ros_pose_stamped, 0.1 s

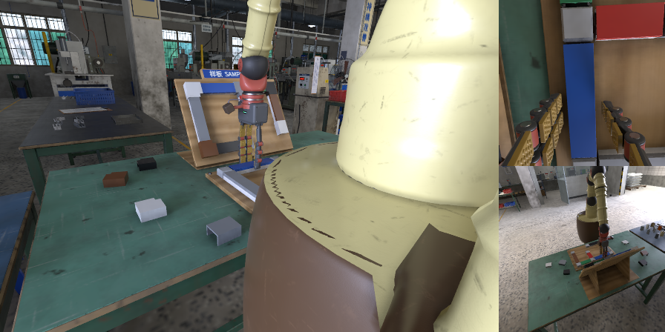R 491 -276 46, 0 0 -100, -96 26 0, 52. Base. Camera 9 291 307, 61 -71 -36, -75 -66 2
pose: {position: {x: 0.4912, y: -0.2757, z: 0.0463}, orientation: {x: -0.607, y: 0.795, z: -0.001, w: 0.000}}
gripper: {position: 0.0521}
base: {forward: 0.0000, left: 0.0000, turn_left: 0.000}

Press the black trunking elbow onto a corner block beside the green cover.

pose: {position: {x: 0.4932, y: -0.2711, z: 0.0644}, orientation: {x: -0.607, y: 0.795, z: -0.002, w: 0.000}}
gripper: {position: 0.0702}
base: {forward: 0.0000, left: 0.0001, turn_left: 0.000}
